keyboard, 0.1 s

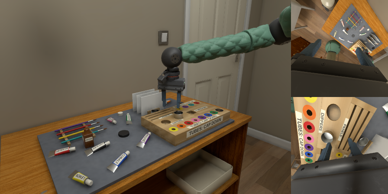R 107 296 790, 0 100 0, -93 0 37, 53. L -305 -222 533, 0 100 0, 45 0 89, 110. Camera 403, -1 31 95, 100 3 0

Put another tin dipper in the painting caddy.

R> a14 w15 q9
